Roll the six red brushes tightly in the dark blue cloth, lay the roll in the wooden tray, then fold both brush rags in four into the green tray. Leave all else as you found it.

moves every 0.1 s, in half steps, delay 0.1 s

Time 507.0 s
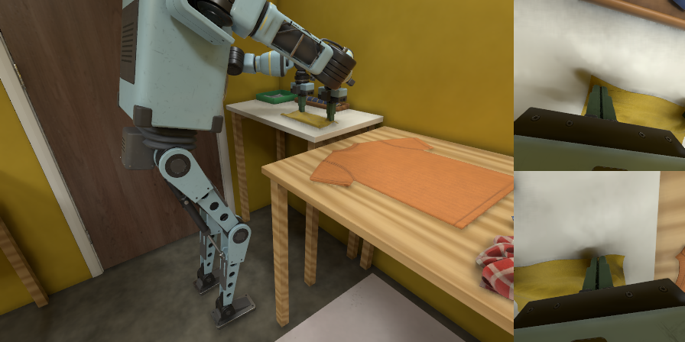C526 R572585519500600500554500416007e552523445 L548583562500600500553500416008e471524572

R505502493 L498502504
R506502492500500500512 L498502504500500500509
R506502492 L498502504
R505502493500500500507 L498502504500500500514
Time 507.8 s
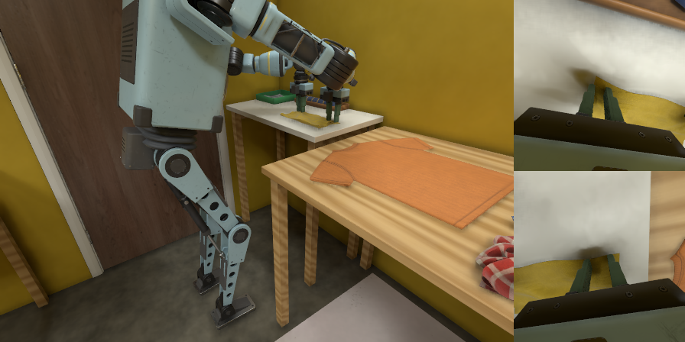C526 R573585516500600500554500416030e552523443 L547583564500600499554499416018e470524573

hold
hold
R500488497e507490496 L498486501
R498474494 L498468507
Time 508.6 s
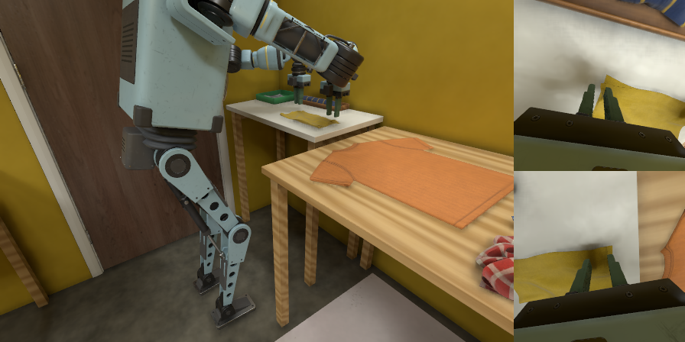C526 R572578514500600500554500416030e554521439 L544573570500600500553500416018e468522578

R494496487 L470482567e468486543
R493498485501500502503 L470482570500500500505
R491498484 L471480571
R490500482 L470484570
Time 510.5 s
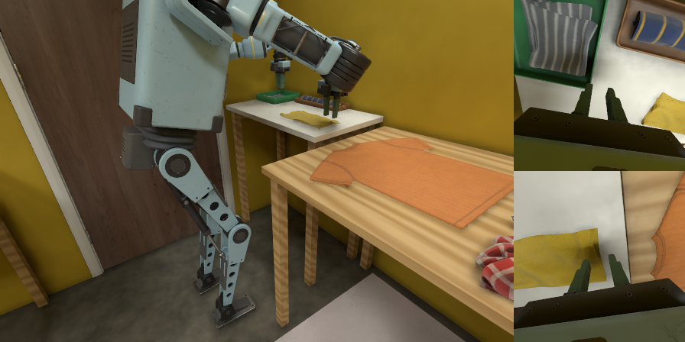C526 R567577505499600502554502416034e555523428 L527562611500600500554500416026e451513598

R488524507
R490528506
R494530505
R497524503
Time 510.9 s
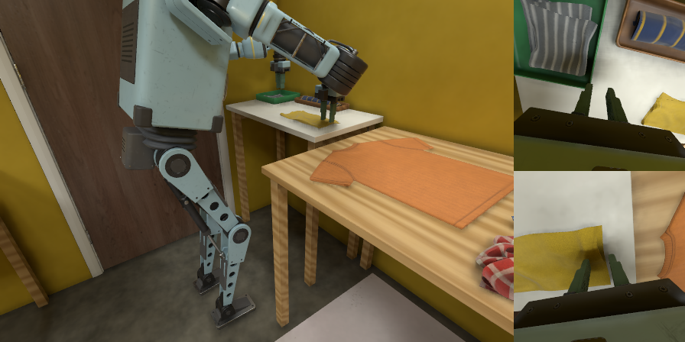C526 R565583506499600502554502416034e553525430 L527562611500600500554500416026e451513598

R498516501
R500508500
R500504500500500500503
R500504500500500500503
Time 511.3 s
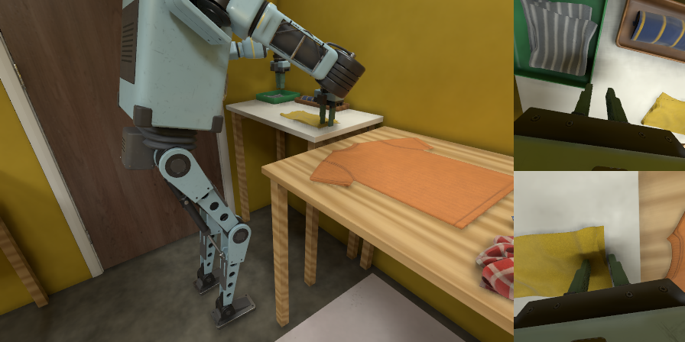C526 R565585506499600502554502416034e552526430 L527562611500600500553500416026e451513598

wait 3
R499506498
hold
hold
R500508500
R500510500
hold
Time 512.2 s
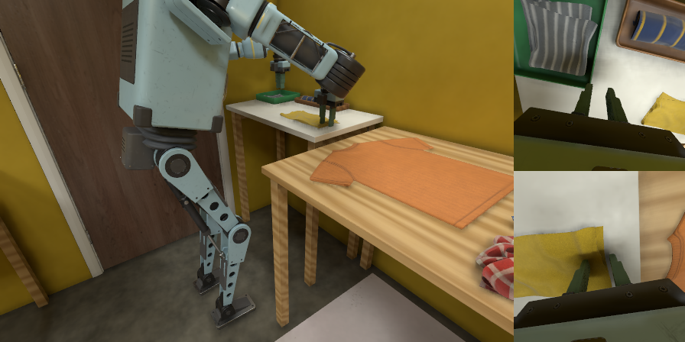C526 R565585506499600503554503416037e552526430 L527562611500600500553500416026e451513598

hold
R498510501498500501496
R497510503498500501492
R495510504
R498510501499500498494
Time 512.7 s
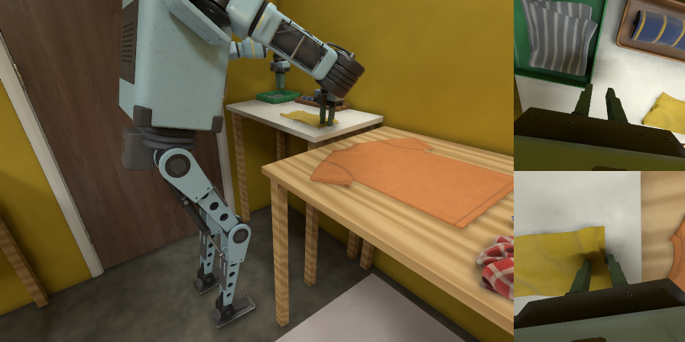C526 R564585507498600503554503416028e552526430 L527562611500600500554500416026e451513598

R497510503
R497510500497500500497
R498510501
R498510501499502498496
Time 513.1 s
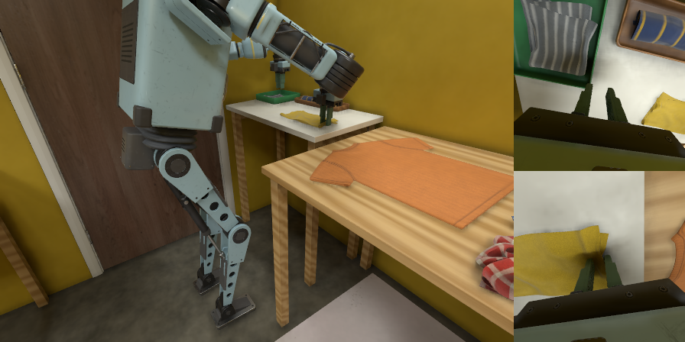C526 R564585508498600503554503416020e552526431 L527562611500600500553500416026e451513598

R497510503
R497510500498500501496
R497510503
R497510503497500500494
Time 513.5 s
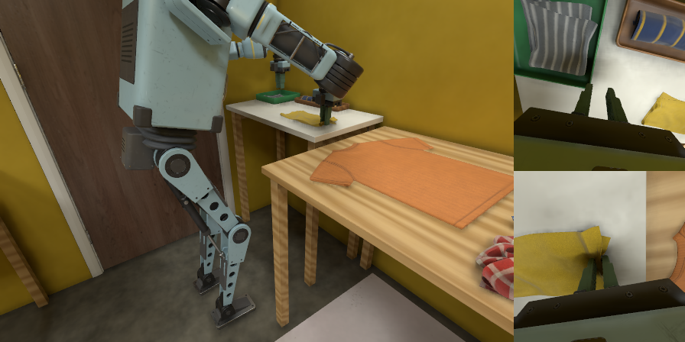C526 R563585508499600503554503416013e552527431 L527562611500600500553500416026e451513598

R494510505499500498494
R492510506
hold
R495510504 L501500502
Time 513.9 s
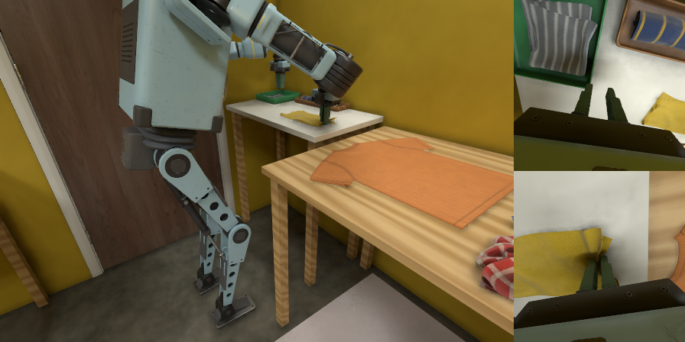C526 R563585510499600502554503416008e552527433 L527562611500600500553500416026e451513598

hold
hold
hold
R496502501498500501500
R496492501
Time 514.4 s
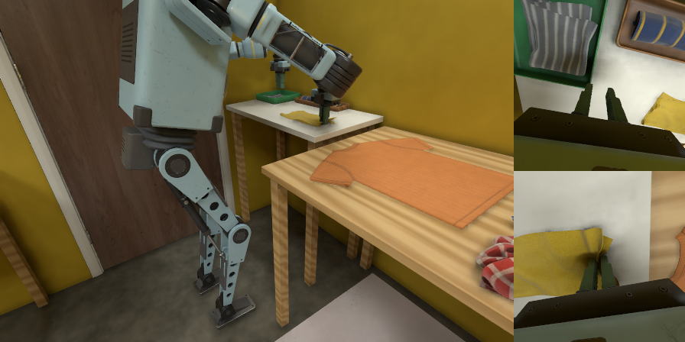C526 R563585510499600502554502416008e552527433 L527562611500600500554500416026e451513598

R497478505497500500500
R496464508497500497500e510482512
R493462511496500495500e511480517
R493466511495502497500
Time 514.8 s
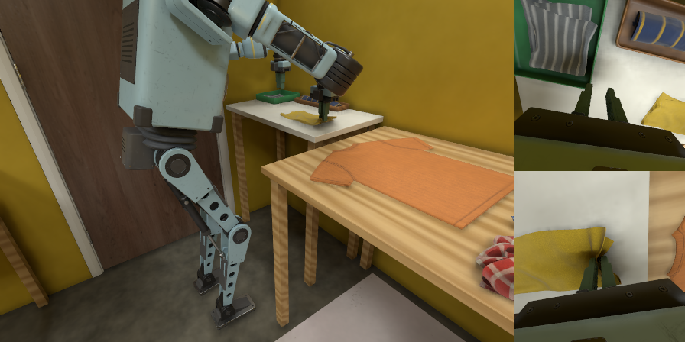C526 R562581511500600501554501416008e553525434 L527562611500600500553500416026e451513598

R492466515493502498500
R492466515
R492474512496500498500
R494484508
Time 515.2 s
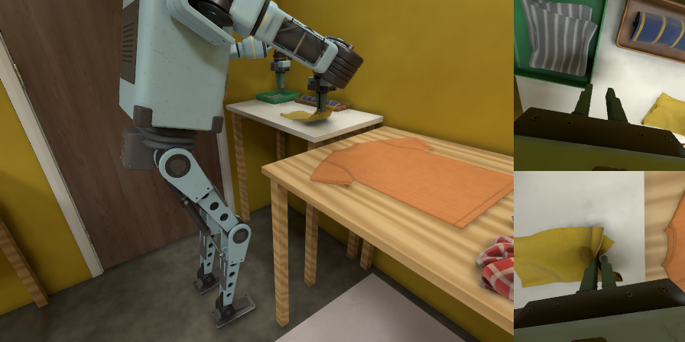C526 R560573514502600497553496415008e554522439 L527562611500600500554500416026e451513598

R497492505
hold
R500500500
hold
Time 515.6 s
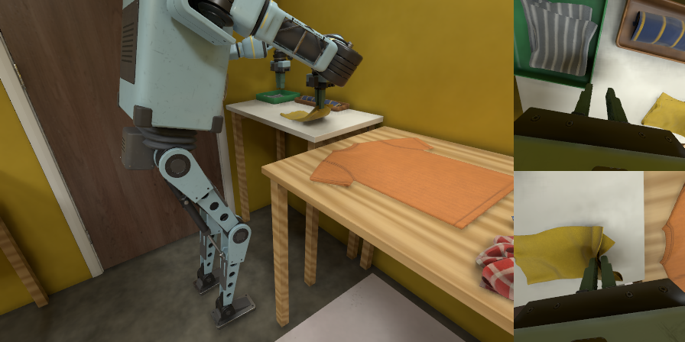C526 R559570515502600496553495415008e554521441 L527562611500600500554500416026e451513598

hold
R496496508497500497500
R492488515496500495500
R487482524496500493500
R482478531495500491500
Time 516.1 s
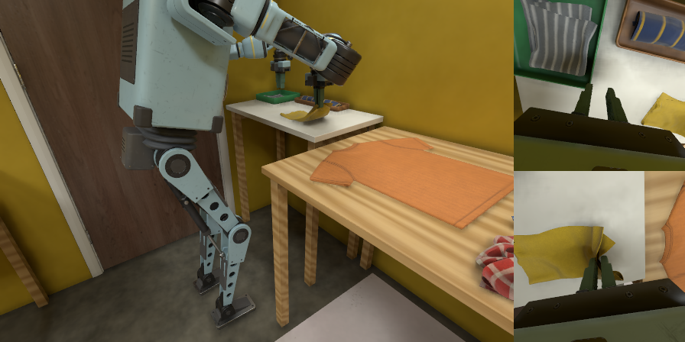C526 R559569517504600494553493415009e554520444 L527562611500600500553500416026e451513598

R480478535492500491500e497474549
R480480538492500491500e498464551
R481486539494500490500e493472550
R477492541494500490500e490474553
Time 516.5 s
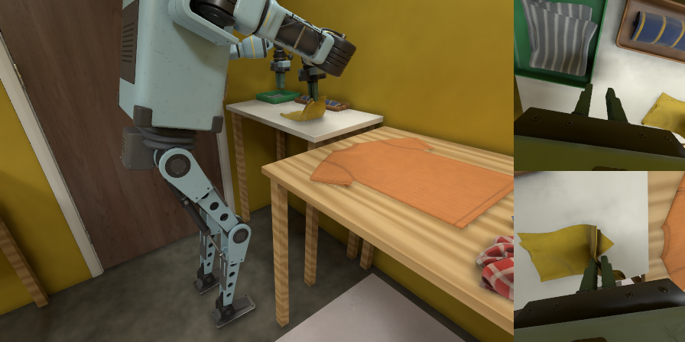C526 R555564524511599490552485416009e553515454 L527562611500600500554500416026e451513598

R477496541494502490500e485472554
R478498542495502488500e480478554
R478506539495500488500
R477514538497500490500
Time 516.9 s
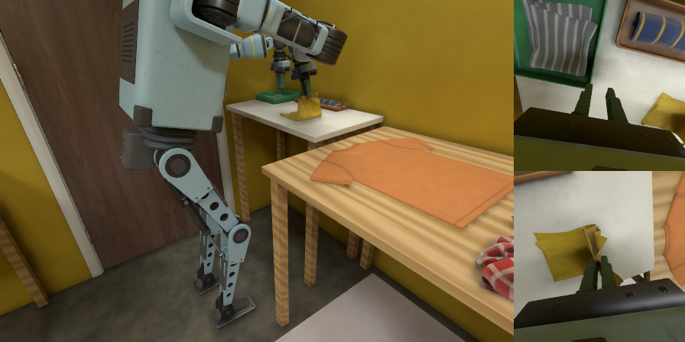C526 R549563535520597485549476416009e548510469 L527562611500600500554500416026e451513598

R480516538497500490500
R480520538497500490500
R481524537498500491500
R481528534499498490500
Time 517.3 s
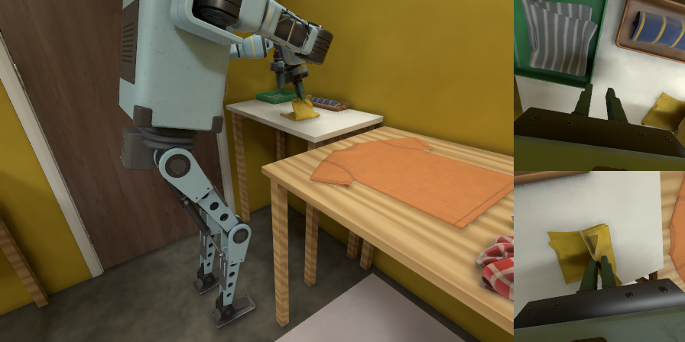C526 R545567542527595482547471417009e542510476 L527562611500600500553500416026e451513598

R483532530501498492500
R485534528500498494500
R488530523
R492522515500500497500
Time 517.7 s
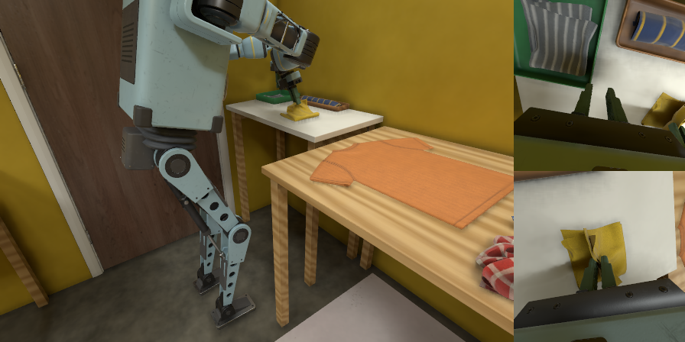C526 R541574549533593482547467418009e534512484 L527562611500600500554500416026e451513598

R496512508
hold
hold
hold
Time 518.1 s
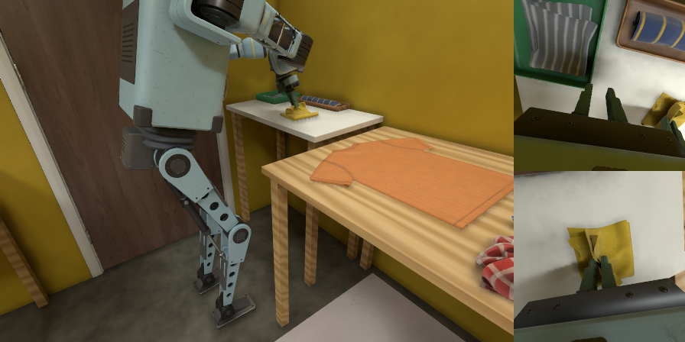C526 R540577551534592482546467418009e531512486 L527562611500600500553500416026e451513598

R498506501
R497512503
R497520505
R495522507
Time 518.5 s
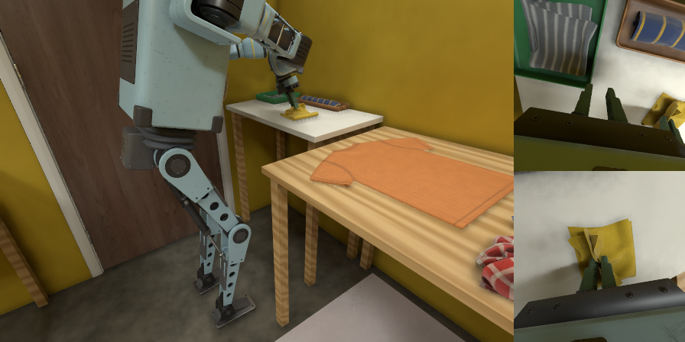C526 R540578552534592482546467418009e530513486 L527562611500600500554500416026e451513598

R495520507
R498514504
R500508503
hold
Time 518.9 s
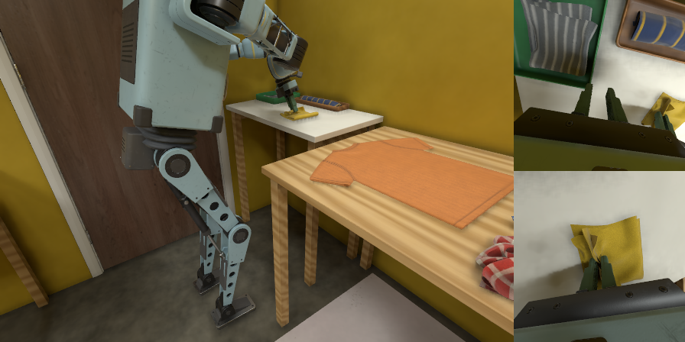C526 R539582553534592482546467418009e527514488 L527562611500600500553500416026e451513598

hold
hold
R497500503501500502503
R495502507504500502514
R494502508504500502500
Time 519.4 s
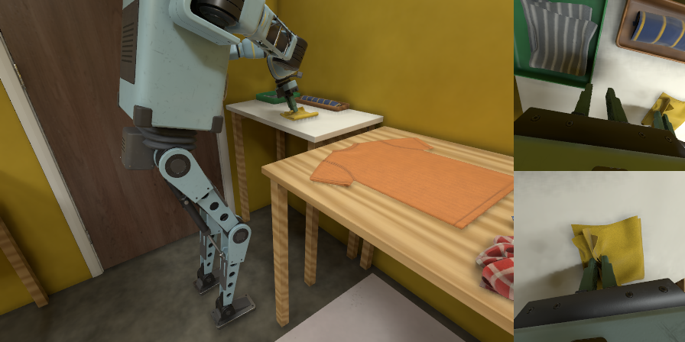C526 R539582553534592482546467418012e526514488 L527562611500600500553500416026e451513598

R494502508504500502512
R495504509504500502500
R495506509503500503500
R497506505503500503500
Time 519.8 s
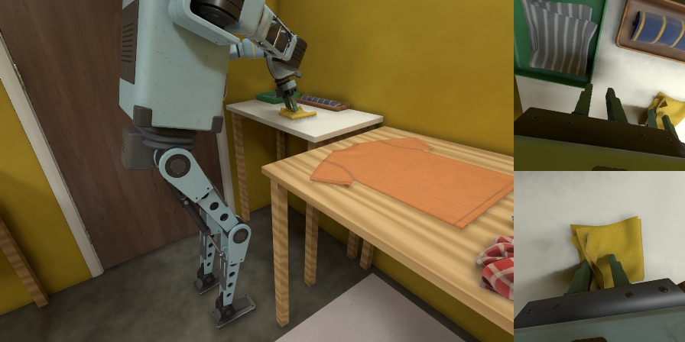C526 R538582555533593485547470417034e526515488 L527562611500600500554500416026e451513598

hold
hold
hold
R498500501504498502500
